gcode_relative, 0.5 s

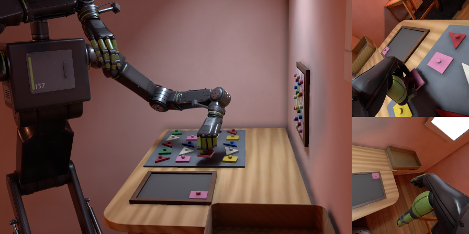R 420 76 1197, 0 0 -100, 100 0 0, 96, tips 15 -12 123, 21 106 124, 4 106 125, -13 107 122, -28 104 102. L 393 454 824, -1 0 -100, -41 91 1, 2, tips 18 -34 106, 19 -58 108, 7 -44 68, -10 -40 61, -21 -40 55. Base. Camera 1556 -439 1311, -81 54 -23, 56 83 -6

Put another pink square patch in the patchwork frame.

T1 G91 G1 X0.4 Y-0.3 Z-0.1
T2 G91 G1 X67.3 Y-60.6 Z12.2 A0.1 B-0.1 C6.2 S0.0
T2 M100 (middle) 0.0 -0.1 -4.2
T2 M100 (ring) 0.1 -0.9 -2.3
T2 M100 (little) -0.5 -0.5 -2.3
